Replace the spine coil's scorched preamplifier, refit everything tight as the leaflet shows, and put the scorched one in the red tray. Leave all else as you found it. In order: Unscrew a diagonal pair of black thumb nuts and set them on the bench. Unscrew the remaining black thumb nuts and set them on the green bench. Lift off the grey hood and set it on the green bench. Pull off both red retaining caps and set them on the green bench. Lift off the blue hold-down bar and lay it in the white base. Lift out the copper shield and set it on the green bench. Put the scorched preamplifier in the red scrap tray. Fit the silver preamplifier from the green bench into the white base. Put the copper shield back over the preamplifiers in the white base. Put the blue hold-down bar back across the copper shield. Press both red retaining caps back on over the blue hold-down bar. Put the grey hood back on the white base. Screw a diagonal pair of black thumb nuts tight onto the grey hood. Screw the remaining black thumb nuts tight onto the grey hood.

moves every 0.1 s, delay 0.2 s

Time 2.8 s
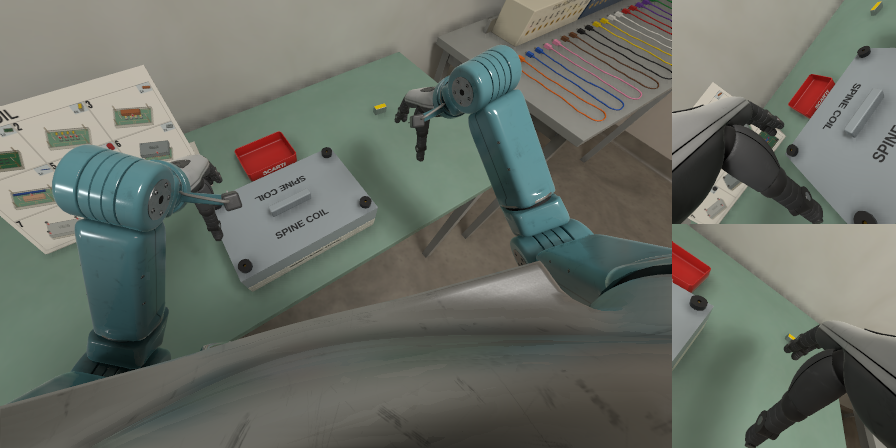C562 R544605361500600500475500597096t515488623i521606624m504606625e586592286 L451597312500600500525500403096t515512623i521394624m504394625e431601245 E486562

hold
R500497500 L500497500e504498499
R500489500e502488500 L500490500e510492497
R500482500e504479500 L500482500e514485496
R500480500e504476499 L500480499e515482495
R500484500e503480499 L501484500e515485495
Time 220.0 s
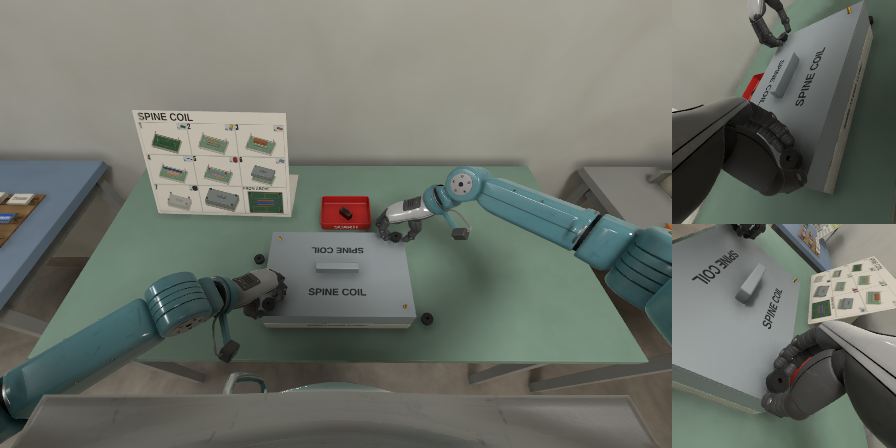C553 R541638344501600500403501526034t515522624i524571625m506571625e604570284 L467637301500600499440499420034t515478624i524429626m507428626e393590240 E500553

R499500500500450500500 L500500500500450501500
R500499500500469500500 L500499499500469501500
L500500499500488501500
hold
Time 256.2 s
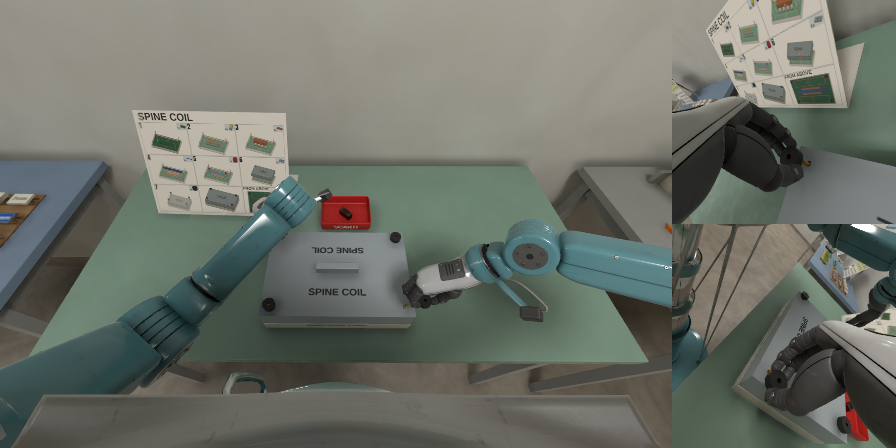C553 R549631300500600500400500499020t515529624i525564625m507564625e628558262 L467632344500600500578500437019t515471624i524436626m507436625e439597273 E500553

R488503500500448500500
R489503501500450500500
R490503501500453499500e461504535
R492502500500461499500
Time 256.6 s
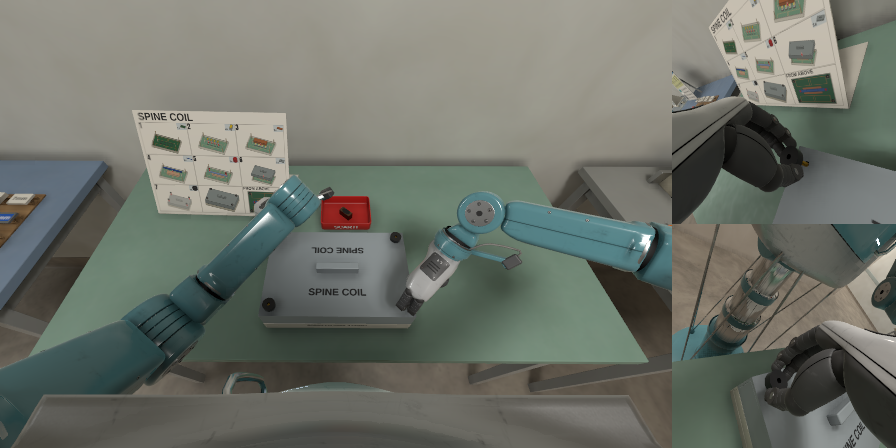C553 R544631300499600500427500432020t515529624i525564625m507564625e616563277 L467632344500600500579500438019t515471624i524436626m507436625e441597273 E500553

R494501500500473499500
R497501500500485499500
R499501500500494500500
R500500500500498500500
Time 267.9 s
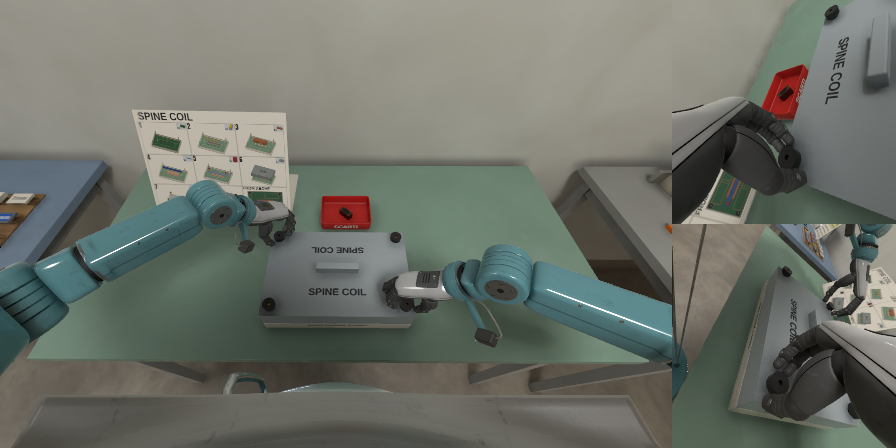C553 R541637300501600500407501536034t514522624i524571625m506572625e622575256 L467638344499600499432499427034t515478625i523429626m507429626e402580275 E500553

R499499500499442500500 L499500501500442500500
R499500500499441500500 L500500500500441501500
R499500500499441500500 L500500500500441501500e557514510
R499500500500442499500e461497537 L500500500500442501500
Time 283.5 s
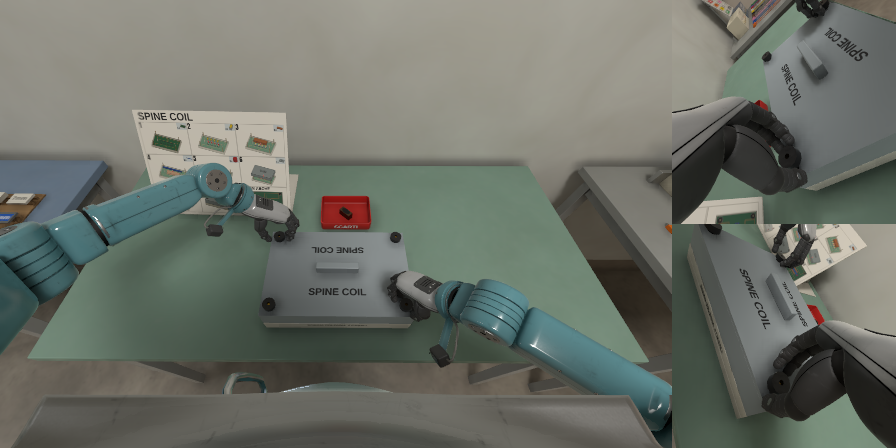C553 R541638300501600500438500578035t515522624i524572626m506572625e613590238 L467638345498600500404498472033t516478625i524429626m506430626e406570286 E500553

R501500501499461501500i500499500 L501499499501460499500m500499500
R501500501500459501500 L501499500501458500500
R500499501500456501500 L500499501500456500500
R500500501499451500500 L500500502501451500500
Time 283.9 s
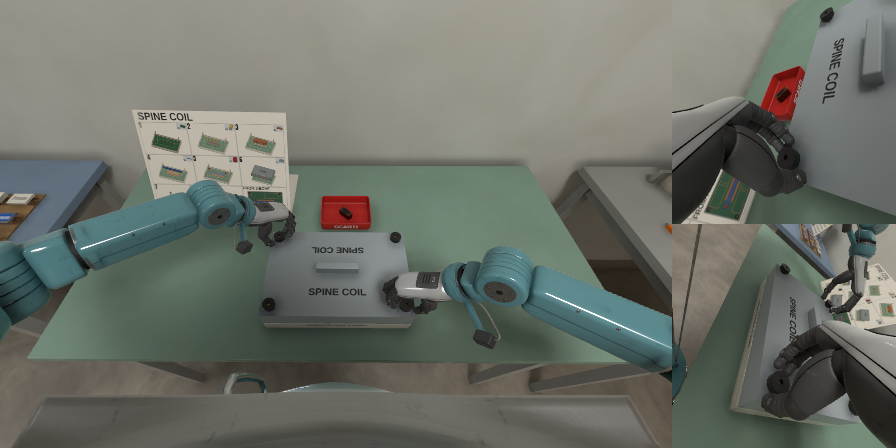C553 R541638300501600500405501532035t515522624i524571626m506572625e621579251 L467638344500600499436499424034t515478624i524429626m507429625e399572280 E500553

R499500501499446500500 L500500502501446501500
R499500500499443500500 L499500501501442501500
R500499500500442500500 L499500501501441501500
R500499500500441500500 L500500500500442501500
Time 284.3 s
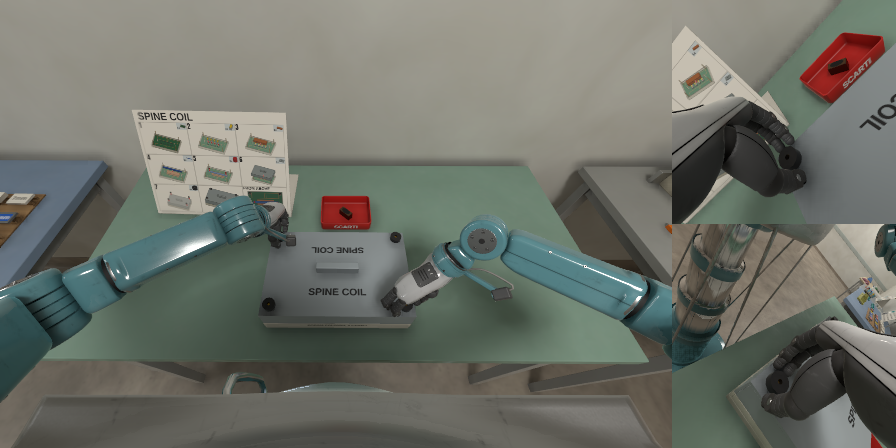C553 R541638300500600500408500461034t515522624i524571626m506572625e616577265 L468638345500600499502499400034t515478624i524429626m506429625e407583276 E500553

R499500500499443499500 L500500499500444501500e557510512
R500500501499460498500 L500501498499461501500
L500500499499483502500
R500500500500496499500
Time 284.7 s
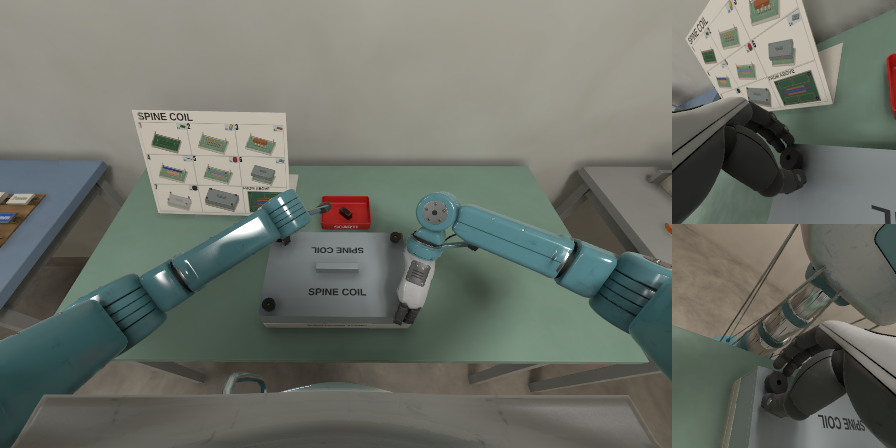C553 R541638300499600500464500407034t515522624i524571626m506572625e601578280 L467638345501600500574500432034t515478624i524429626m506429625e427591279 E500553

L501500499500499501500
hold
hold
L500500500
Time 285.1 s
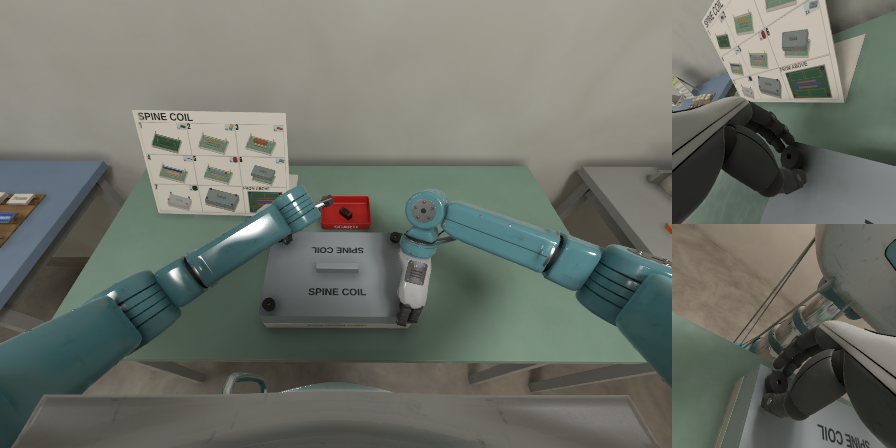C553 R541638300500600500472500404034t515522624i524571626m506572625e598578283 L467638345500600500579500438034t515478624i524429626m506429625e432591280 E500553

Rt500501500i500497500m500499500 Lt500499501i500503500m500502500
Rt500504500i500494500m500495500 L500500501500501500500t500496501i500506500m500505500
R500499500500501500500t500504500i500494500 L500500501t500496500i500506500
R500499500500502500500t500504500i500494499m500495500 L500500501500502500500t500494500i500506500m500505500
R500500499500502500500t500504500i500494499m500495500 L500500500500502500500t500494500i500506500m500505500
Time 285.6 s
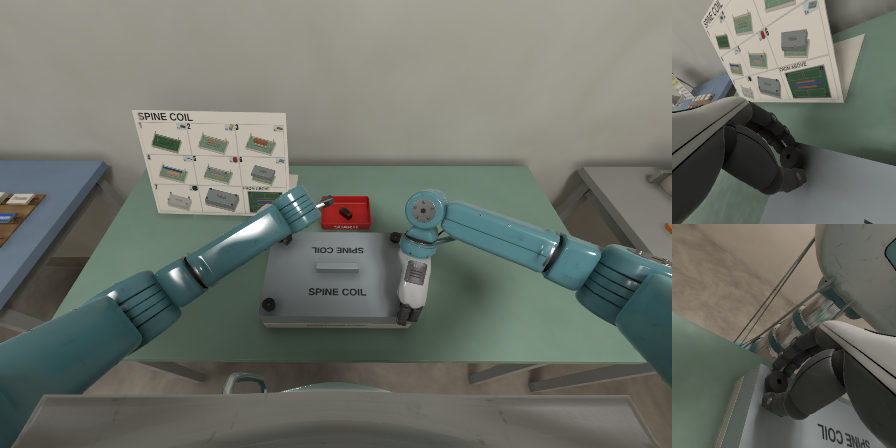C553 R541638300501600500471500404029t515524624i524567626m506569625e598578283 L467638345500600500578500438028t515476625i524433626m506432625e432591280 E500553

R500500499500503500500t500504500i500494500m500495500 L500500500500503500500i500502500m500505500
R500500500500504500500t500499500i499500500m500495500 L500500499500504500500t500498499i500503499m500501499
R500500500500506500500t500502500i499499500m500499500 L500500499500506500500t500492497i499506498m500503498
R501501500500511500500t500508498i499496498m500497498 L500500500500511500500t501486496i498509497m500506497
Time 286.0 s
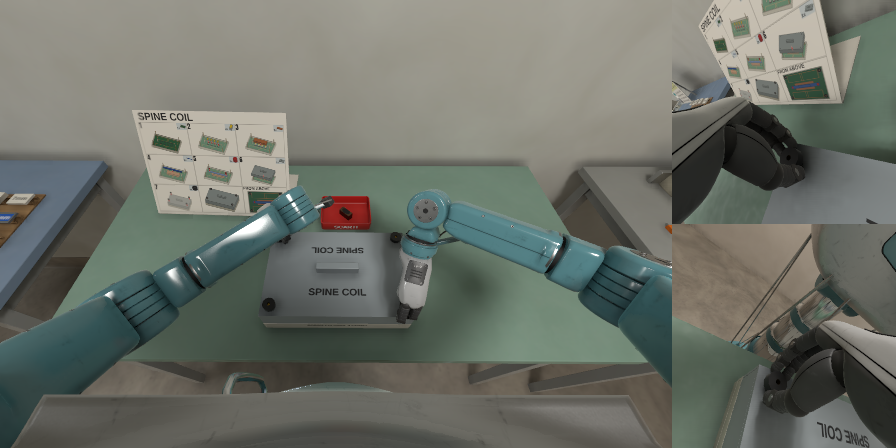C553 R541638300501600500468500405022t515526625i524562626m507564626e599578282 L467638345500600500576500435022t515473625i524436626m506436626e432591280 E500553

R500501500501526500500t501513497i499493498m500496498 L500500500500526499500t501484495i498510497m500507497
R500501500501544500500m500495498 L500500500499544499500e455490493
R500500500500555501500t502512497i499493498m499494498 L500500500499555500500
R500500500500557501500t502514497m499493498 L500500500500558500500i499510497
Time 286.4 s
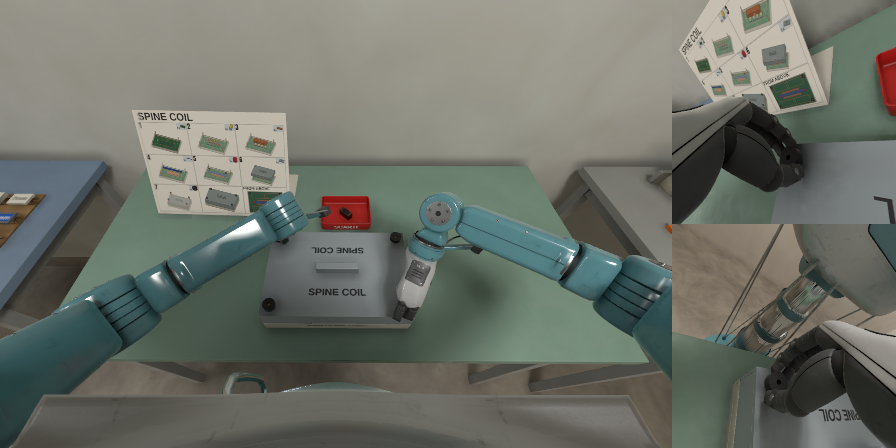C553 R541638300501600500443501418021t515527624i524562625m507563625e602578279 L467638345500600500555500417019t516471624i524437626m506436625e426591278 E500553

R501501500500557500500t503516496i499492498m499493497 L500500499500558499500
R501501500500557500500 L500500499499557499500e464468504
R500500500501552501500m500492497 L501500499499552499500
R500500499501545501500e508508465 L500500499499545499500e486468515
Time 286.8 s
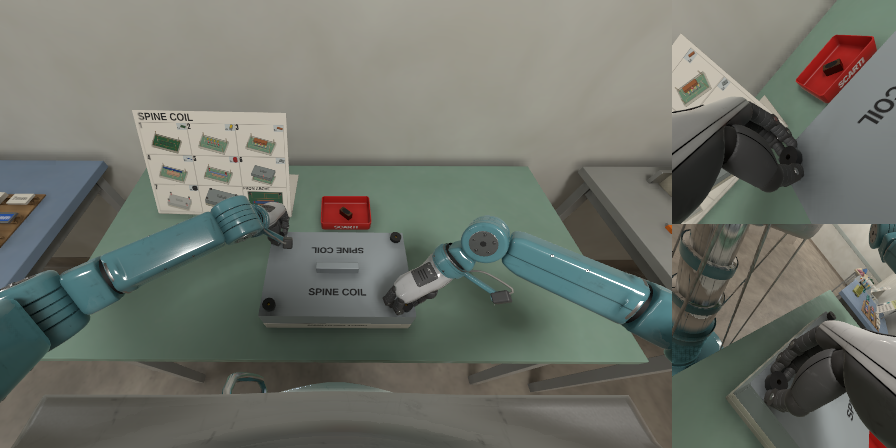C553 R541638300501600500403501476020t514528624i524561625m506563625e616578264 L467638345499600500486500401019t516471624i525437626m506436625e406583276 E500553

R501500499501541501500 L500500500499541499500
R500501499500539500500 L499500500499539499500
R500501499500538500500 L499500500500538499500
R500501499500539500500 L500500500500539499500
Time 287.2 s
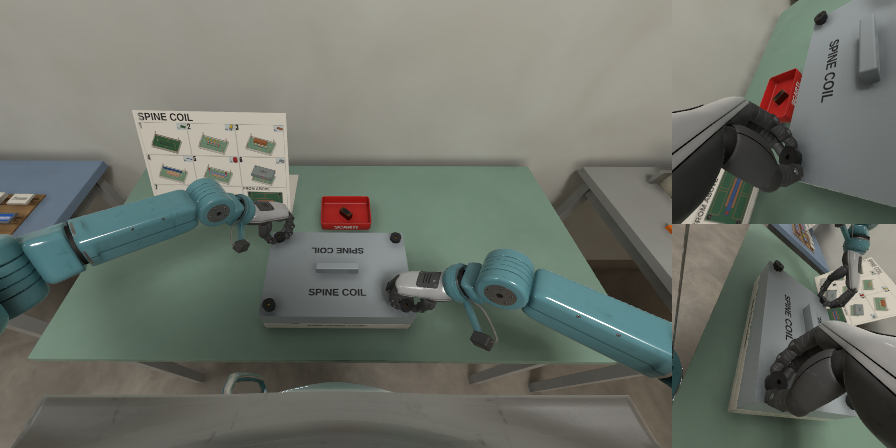C553 R541638300500600500410500543019t514528624i524561626m506563625e621580249 L467638345499600499426499432019t515470624i525437625m506436625e399570281 E500553

R500501499500544499500 L500500500500544500500
R500500499500549499500 L500500500500549500500
R500500499500551499500 L500500500500551500500
R500501499500550499500 L500500501500550500500
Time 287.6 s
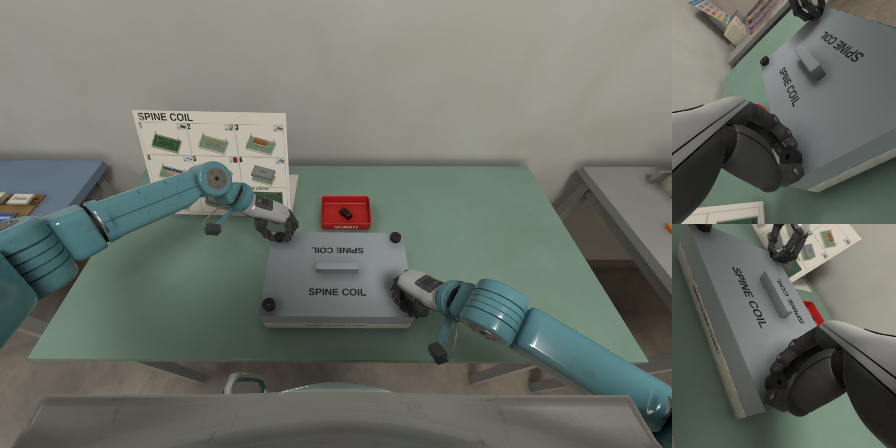C553 R541638300500600500456500590019t514528624i524561626m506563625e613591237 L467638345499600500400499493019t516470624i525437625m506436624e406569287 E500553

R500500498500542499500 L501500500500541500500
R499500498500524499500 L501499500500523500500
L501499500500508501500
hold
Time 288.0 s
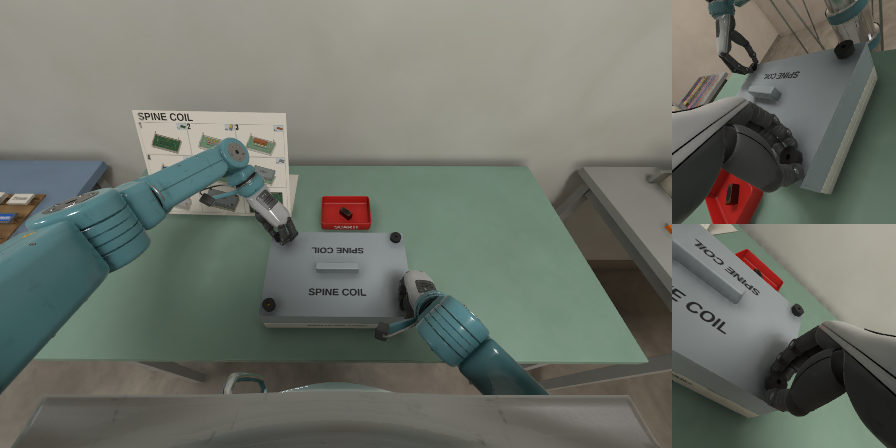C553 R541638300499600500519500598019t514528624i525562626m506563625e591604226 L467638345501600500415501553019t516471624i525438625m506436624e427567297 E500553

Rt504515496i498491497
Rt504513496i498492497m500493497 Lt500487497i498508498m500505499
R499500499499498500500t501505499i499497499m500497499 L500500500500499500500t500495499i499503499m500502499
R499500499499496500500t499500500i500501500m500501500 L500500500500496500500t500501500i500499500m500499500
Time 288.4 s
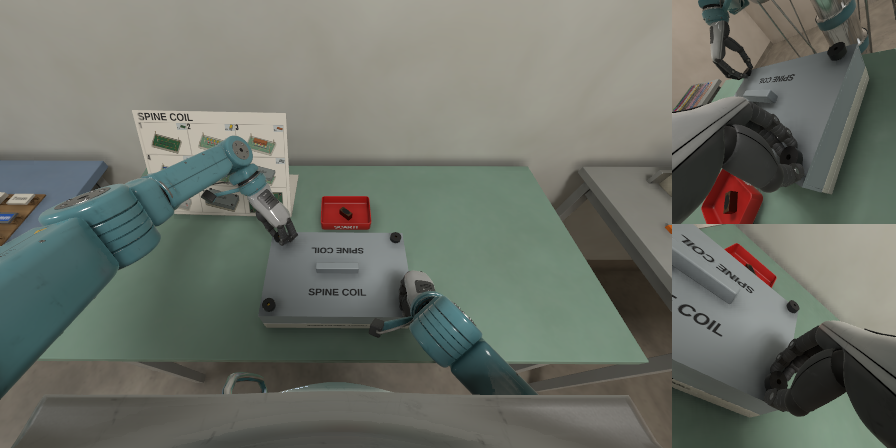C553 R541638300500600501521500598019t515528624i524562626m506563626e588605226 L467638345500600500417500555019t516471624i525437625m506436624e430566299 E500553

R499500499500492500500t500499500i500501500m500501500 L500500500500492500500
R499501499500487499500t500498500i500501500m500502500 L500500500500487500500t500501500i500498500m500498500
R500501499500472499500t500498500i500502500m500502500 L500500500500472500500t500502500i500498500m500498500e461504486
R500500500499455500500t500496500i500505500m500504500 L500501500500456501500t500504500i500495500m500495500
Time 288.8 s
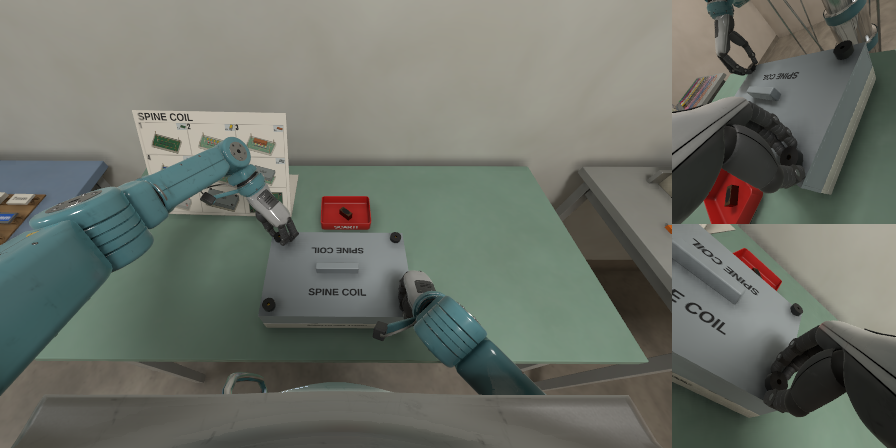C553 R541638300500600500516500599023t514527624i525563626m506565626e590605226 L467638345500600500414500551022t516473624i525436626m507435625e428567298 E500553

R500499500499449500500t500495500i500508500m500506500 L499501499500450500500t500505500i499494500
R501500500500452501500t500497500i500506500m500504500 L499500499501452500500t500503500m500496501
R501501500500455501500 L499500499501455500500
R501500500499457500500t501500500i499500500 L500500499501457499500
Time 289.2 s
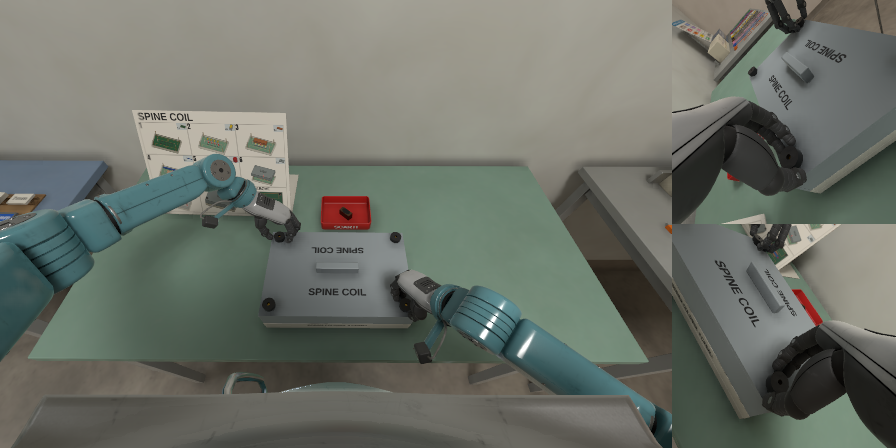C553 R541638300501600500454501589033t514523624i524570626m507570626e608595234 L467638345499600499400499491032t516477624i524430626m507431625e410569290 E500553

R501499501499459500500 L501500499500459498500e486510482
R501499501500460501500 L501500499500460499500
R500500501500458501500 L500500500500458500500
R500500501499456500500 L500499501501456500500
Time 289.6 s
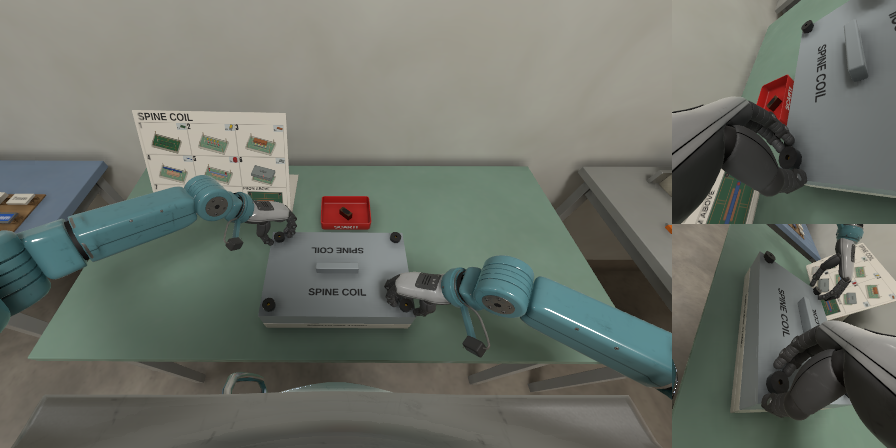C553 R541638300501600500415501553034t515522624i524571626m507571626e620582247 L467638345499600499419499441034t516478624i524429626m507429626e400569282 E500553

R500500501499452500500 L500500502501451500500
R500500500499447500500 L500500502501446501500
R500500500499443500500 L500500501501442501500
R499499500499441500500 L499500500500441501500e548524506
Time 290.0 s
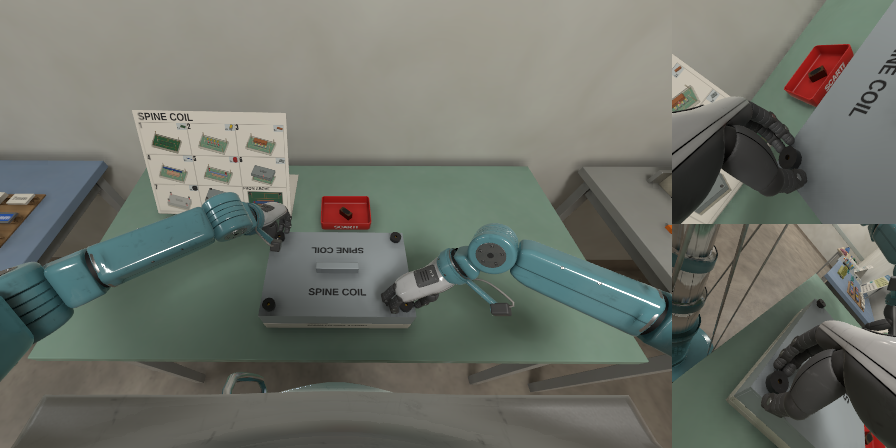C553 R541638300501600500402501483034t515522624i524571626m507571626e618577260 L468638345500600499480499402034t516478624i524429626m507429626e403579277 E500553

R499499500499441500500 L499501500500441501500
R499500501500443499500 L500501500500443501500
R500500501500459499500 L501500498499459502500
R501499500500481499500 L501500498499481502500
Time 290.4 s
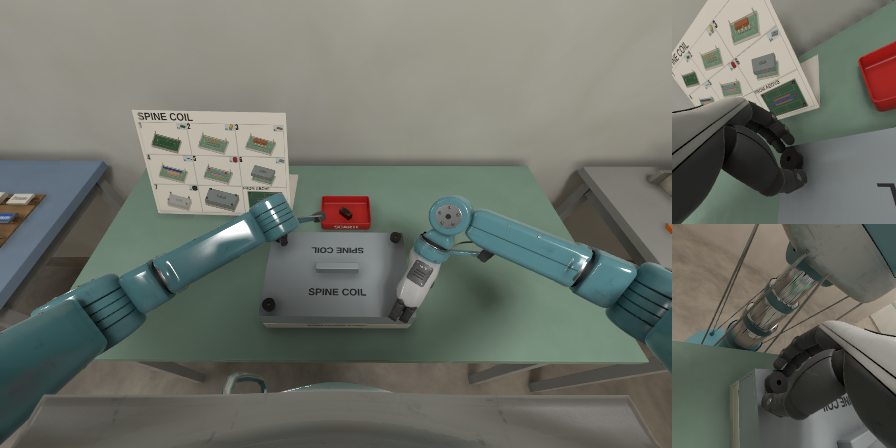C553 R541638300499600500447500415034t515522624i524571626m507571626e606578276 L467638345501600500559499419034t516478624i524429626m507429626e421589278 E500553

R500500500500495499500
R500500500
hold
R500500500t500504500i500494499m500495499 Lt499496500i500505500m500505500
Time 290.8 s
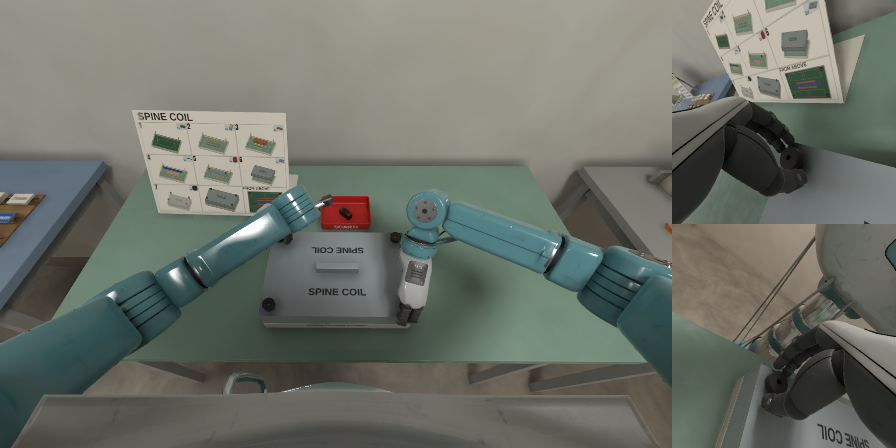C553 R541638300500600500471500404034t515522624i524571626m507571626e598578282 L467638345500600500579500438034t516478624i524429626m507429626e432591280 E500553

Rt500505500m500494499 Lt499495500i500506500m500506500
R499500500500501500500t500505500i500494500m500494500 L500500499500501500500t500495500i500506500m500506500
R499500500500502500500t500504500i500496500m500495500 L500500499500502500500t500496500i500507500m500506500
R500500500500503500500t500504500i500498500m500495500 L500501500500503500500t500496500i500506499m500501499
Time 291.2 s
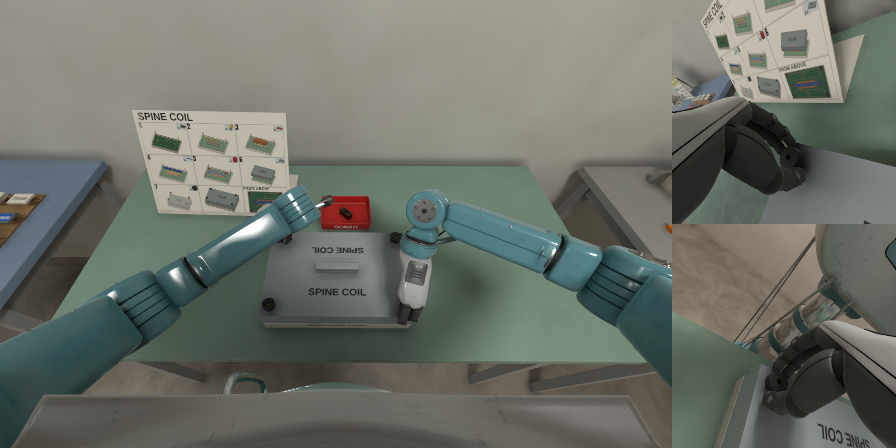C553 R541638300500600500471500404027t515525624i524567625m507568625e598578282 L467638345500600500578500438027t515475624i524433626m507433626e432591280 E500553

R500500500500503500500t500499500i500501500m500494500 L500501500500503500500t500499500i500501499
R500500500500504500500t500504499i500497499m500498499 L500500499500504500500t500495499i499503499m500504498
R500500500500507500500t501511497i499494498m500496497 L500500499500508500500t501490497i499506498m500507498
R501500500500516500500t501512497 L500500500499516500500t501490497m499508498e482496499
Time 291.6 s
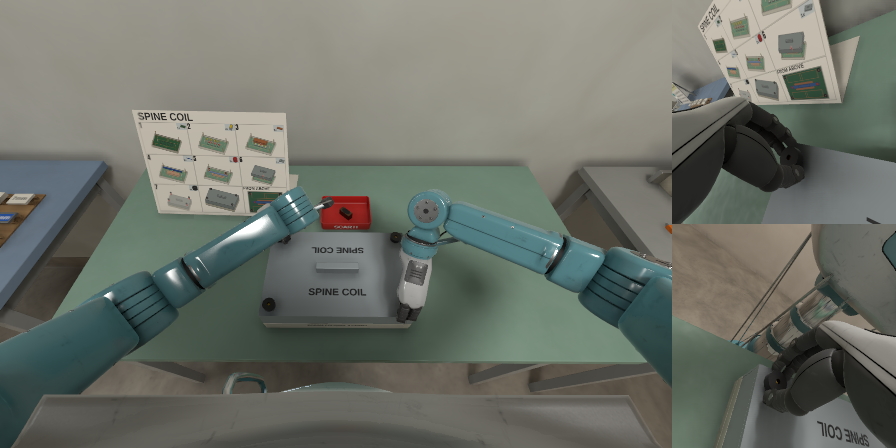C553 R541638300500600500468500405023t515527625i524565626m507563626e599578282 L467638345500600500576500435022t515473625i524437626m507434626e431591280 E500553

R501500500500534500500t501510497i499495499 L500500500499533500500t500490497i499507498
R500500500500549500500t502511497i499495499m499496499 L500500500500549499500
R500500499500556501500t503512497i499494499m499495499 L500500499500557499500t499489497m500506498e447482491
R500500499500558501500t503514496i499493498m499494498 L500501499500558499500t500487497
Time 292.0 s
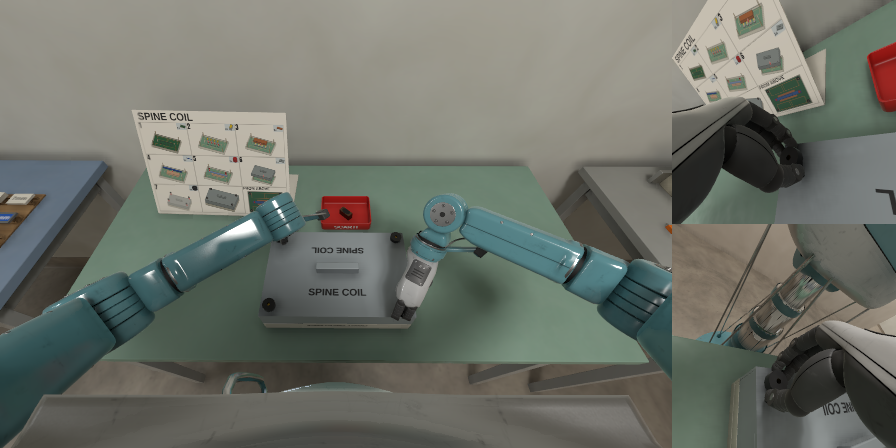C553 R541638300501600500444501417020t514528624i524564625m507563625e604578277 L467638345499600499557500418019t516472624i524438625m506437625e424590279 E500553

R500500499500558500500t503515496i499492498 L500501499499558499500t500486496i498507498m500507497
R500500499501556500500 L500501498499556499500t500485496i498508498m500508497e470468506
R500500499501548501500t504515496e514504463 L500501499499548499500e480466513
R500500499501542501500 L500501499499541499500
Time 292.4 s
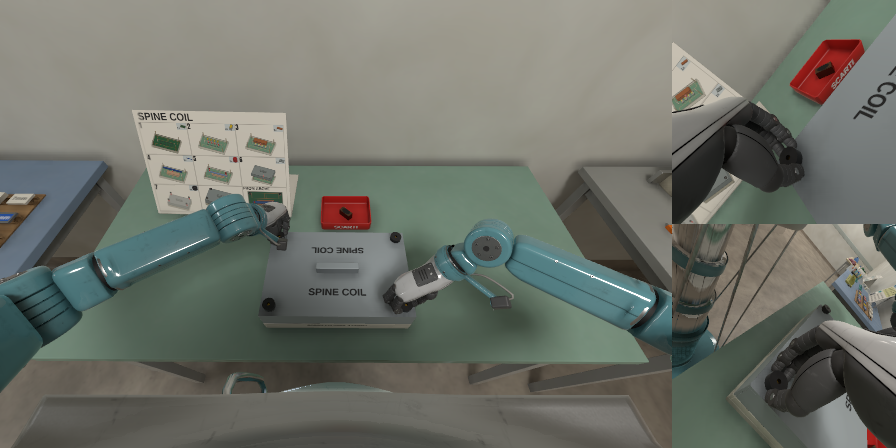C553 R541638300501600500400501495019t514529624i524563625m506562625e617578262 L467638345499600499468499405019t516471624i524438625m506436625e404581276 E500553

R500500499500539501500e498516468 L499501499499538499500t500486496
R499500499500538500500 L499501499499538499500
R499500499500537500500 L499501500500537500500
R499500499501539500500 L499501500500539500500
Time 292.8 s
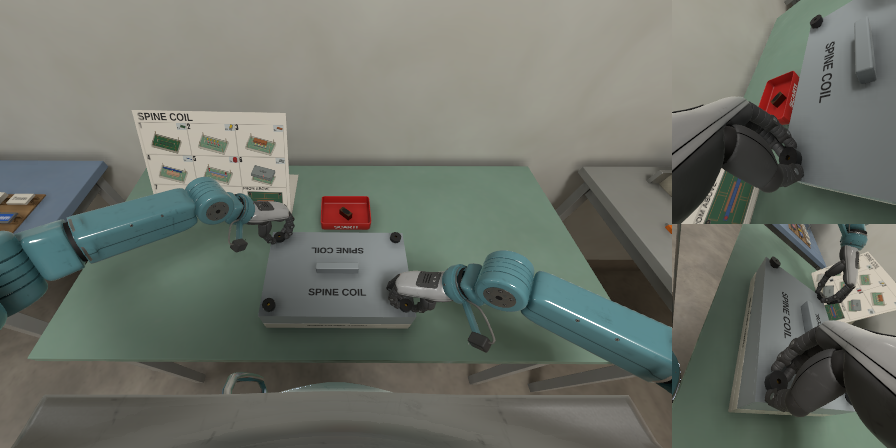C553 R541638300500600499415500553019t514529624i524563625m506562625e620581248 L467638345500600499420499440019t515471624i523438625m506436625e399569282 E500553

R499500499501544500500 L499501500500544500500
R499500499500550500500 L499501500499550500500
R499500499500551500500 L500501500499551500500t498485496
R499500499500550499500 L500501500499550500500
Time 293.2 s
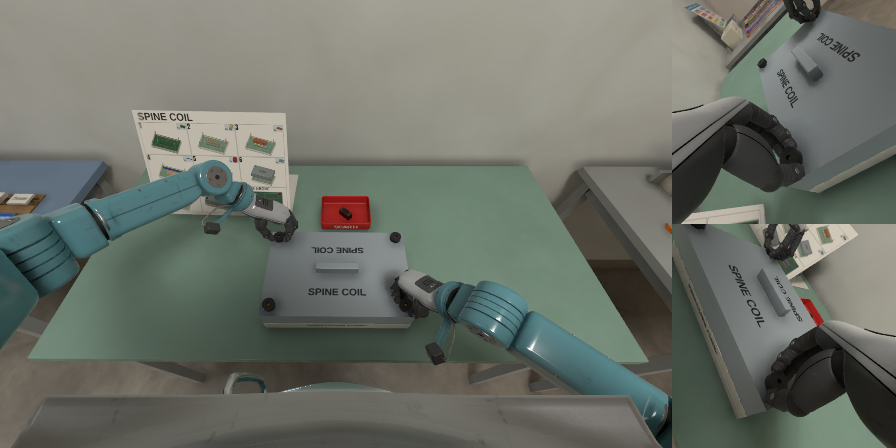C553 R541638300500600500451500587019t514529624i524563625m506562625e611592235 L467638345499600500401499487019t517471624i523438626m506437625e406568288 E500553

R499500499500539499500 L500500499500539500500t495485495m500505498
R499500499500520499500 L500500499500520500500t493486495
hold
Lt490486495
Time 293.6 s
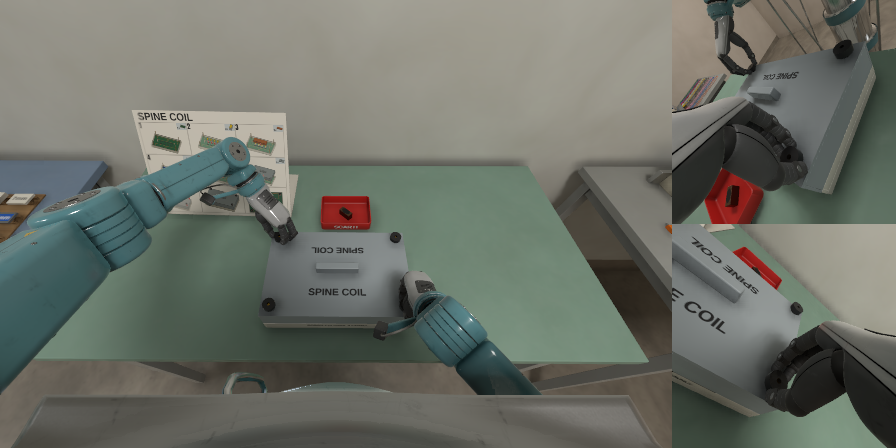C553 R541638300499600500519500598019t514529624i524564626m506563625e588605225 L467638345501600500416500554018t521471624i523437626m506439625e427567298 E500553

Rt505514496i498491497
Rt504511497i499493498m500495498
R499499500500498500500t501504499i500498499m500498499
R499499500500496500500t500499500i500501500m500501500
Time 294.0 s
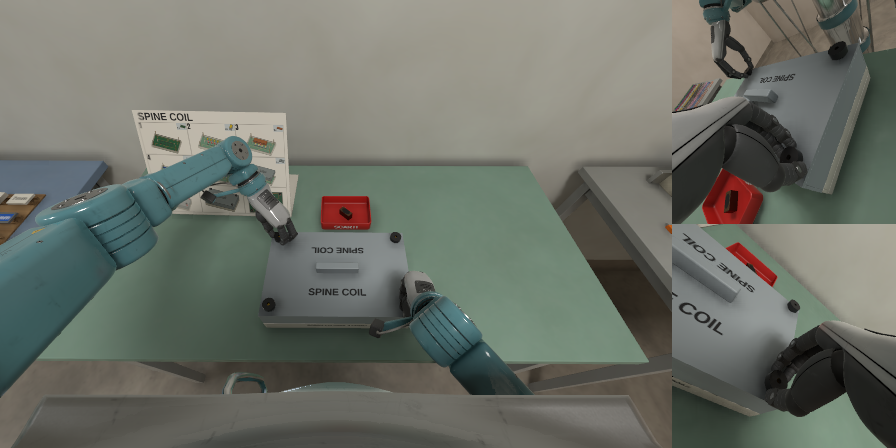C553 R541638300500600500521500598019t514529624i524564625m506563625e586606224 L467638345500600500416500555018t520471624i523437626m506438625e429567298 E500553

R499499500500491500500t500499500i500501500m500501500
R499500500500485500500t500498500i500502500m500502500
R499500500500469500500t500498500i500502500m500502500e541483514
R500500500500454500500t500494500i500506500m500506500
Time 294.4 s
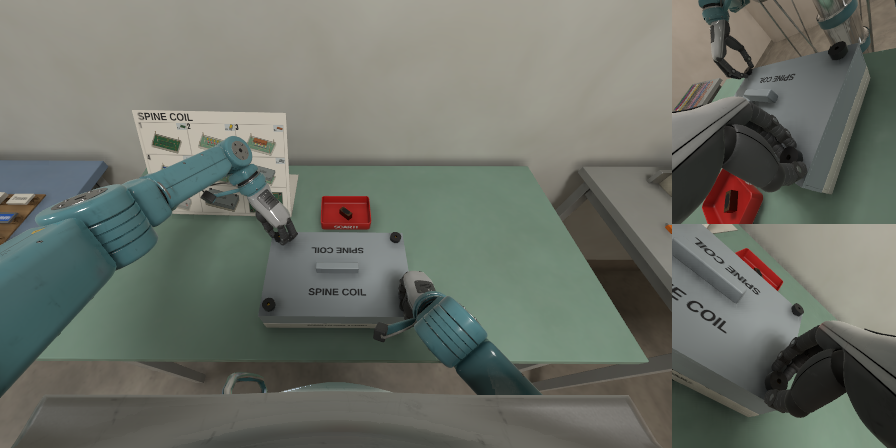C553 R541638300500600500511500599023t514527624i524566626m506564625e589605225 L467638345500600500416500555018t520471624i523437626m506438625e429567299 E500553

R501500500499446500500m501506500
R501500500499449501500t501497500
R502499500500468501500i500501500m501502500
R502499500500488501500 Lt490486496i500509497m501504499
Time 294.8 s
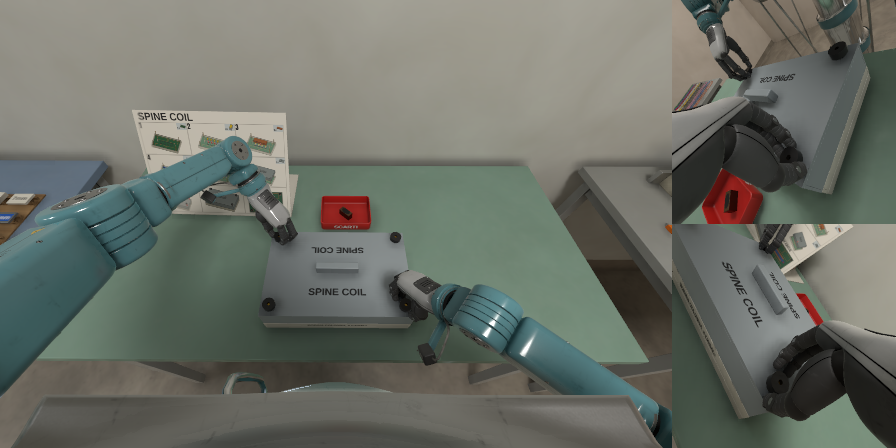C553 R541638300501600500449500586034t514522624i524571626m506571625e608595234 L467638345500600500416500555018t520471624i523437626m505438625e429567299 E500553

R500500500
hold
hold
Li499507498
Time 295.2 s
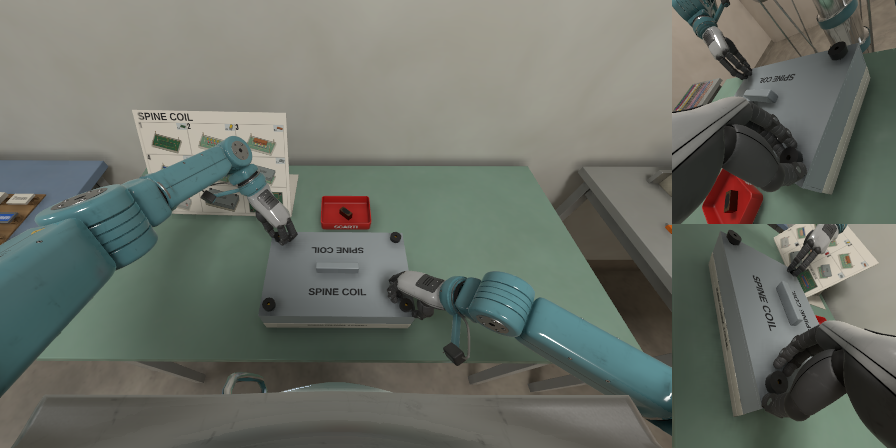C553 R541638300500600500433500575035t515522624i524572626m507572625e616588240 L467638345500600500416500555018t519471624i524438625m506438625e429567299 E500553

Rt500502500i499496500m500497500
Rt500504500i499494500m500495500
Ri500494500m500495500
R500501500500501500500t500504501i500494500m500495500
R500501500500502500500i500494500m500495500
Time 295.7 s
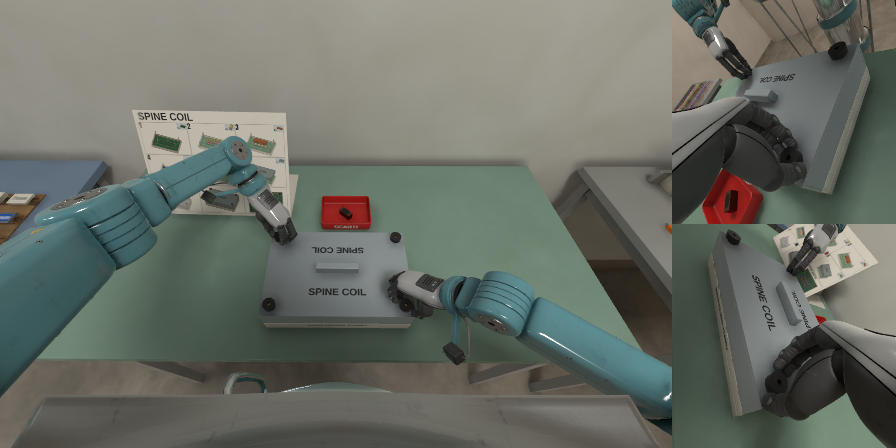C553 R541638300500600500433500575030t515524624i524568626m507569625e616588240 L467638345500600500416500555018t519471624i525437626m506438625e429567299 E500553

R500500500500503500500t500504500i500494500m500495500
R501500500500504500500t500502499i500498499m500499499
R501500500499507500500t501508498i499496498m499497498
R501500500499513500500t501513496i499493497m499494497
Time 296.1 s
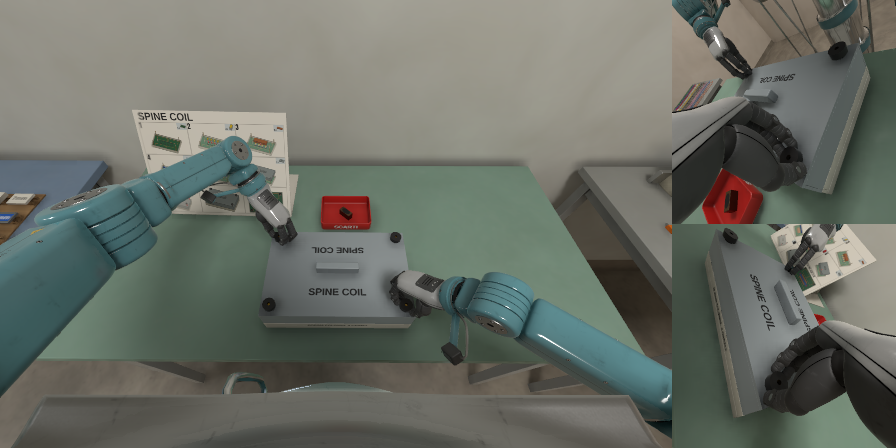C553 R541638300500600500435500576023t515527625i524563626m507565626e616588239 L467638345500600500416500555018t519471624i525437626m506438625e429567299 E500553

R500500500500529499500t502516495i498491497m499492497
R500500500501545499500t502515496
R500500500501554500500i498491497
R500499500500552500500t503514496e435530478
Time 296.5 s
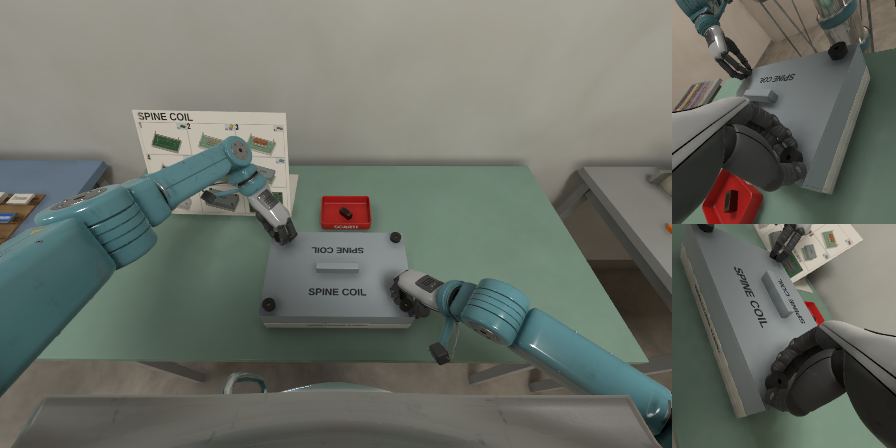C553 R541638300500600499454501589019t514529624i525563625m506564625e610593234 L467638345500600500416500555018t519471624i525437626m506438625e429567298 E500553

R501499500500534499500t505514496
R501499500500514499500
Rt508514496
hold
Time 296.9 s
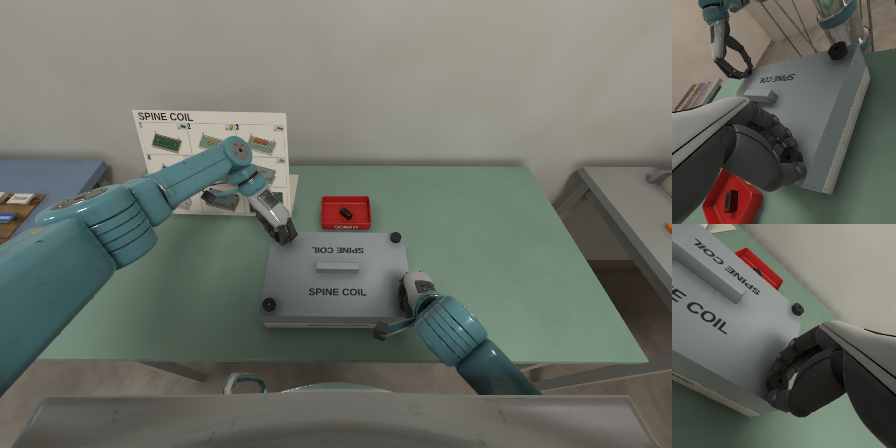C553 R541638300500600500518500598019t511530624i525562625m506564625e588605225 L468638345500600500416500555018t519471624i525437626m506438625e430567298 E500553

hold
Rt504507499i499495499m500496499 Lt495493498i499504499m500503499
Rt499500500i500499500m500499500 Lt500501500i500501500m500501500
Rt500499500i500501500m500501500 Li500499500m500499500
R500500500t500499500i500502500m500502500 Lt499501500i500498500m500498500
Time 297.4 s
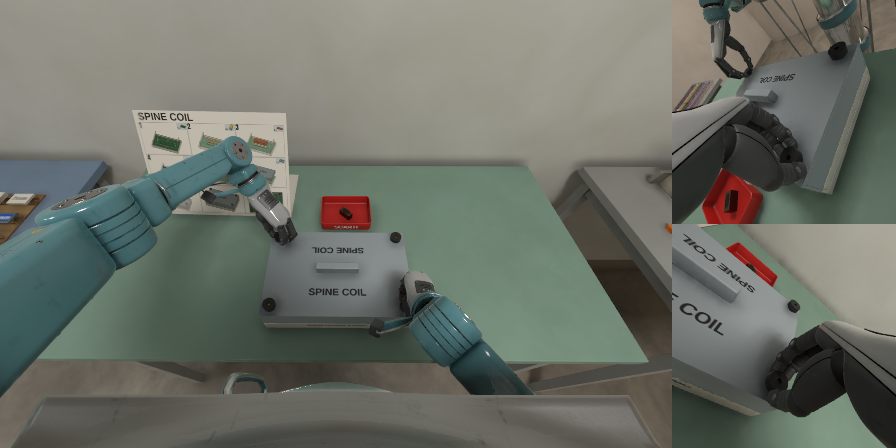C553 R541638300500600500521500598019t511530624i525563625m506564625e587606225 L467638345500600500416500555018t519471624i525437626m506438625e429567299 E500553

Rt501498500i500502500m500503500 Lt498502500i500497500m500497500
Rt500497500i500503500m500503500 Lt498503500i500497500m500497500
Rt502492500i499509500m500508500 Lt497509500i500491500m500490500
Rt503492500i499510500m500508500 Lt496510500i499490500m500489500
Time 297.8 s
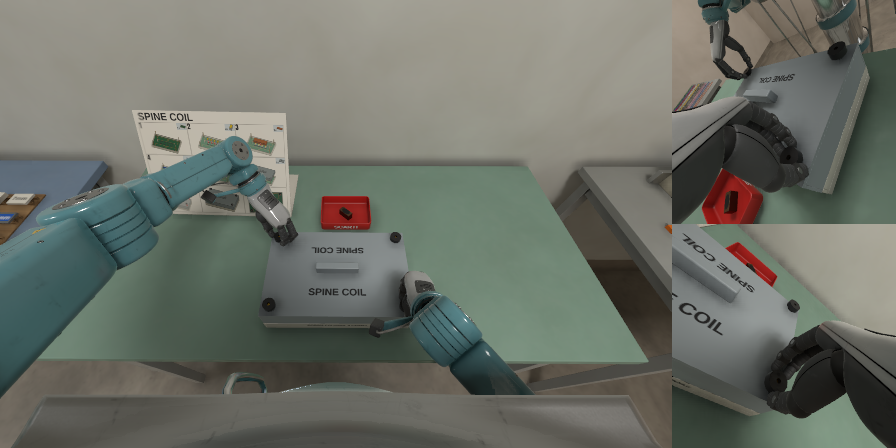C553 R541638300500600500521500598024t511527624i525565626m506567625e587606225 L467638345500600500417500555024t520474624i525434626m506435625e430567299 E500553

Lt497506500
Rt503497500m500503500 Lt498502500
Lt499500500m500499500
hold
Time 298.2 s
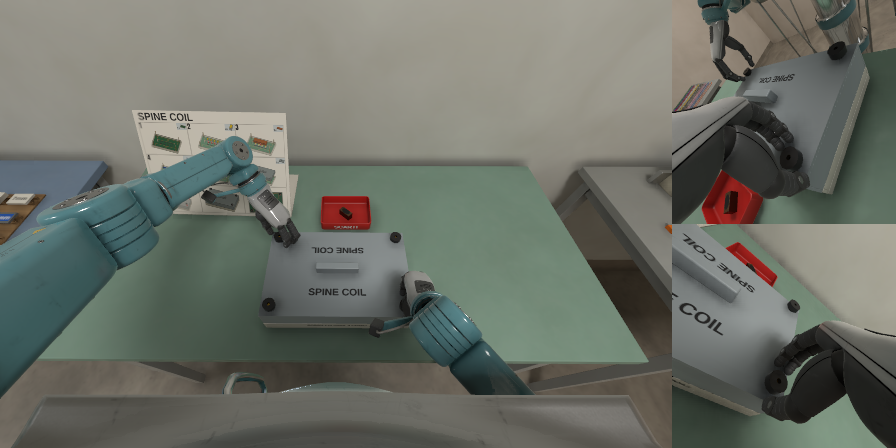C553 R541638300500600500521500598041t514519624i524575626m506575625e586606225 L467638345500600500417500555043t516483624i524424626m506424626e430566299 E500553

R501494501500499500500 L498493499500499500500
R504483502500498500500 L496481498500496500500
R513476505500495500500 L490475494500488500500e456492490
R524475510500491500500 L482478488500477500500e440493480
R534479515500486500500 L476484482499468500500e433495468
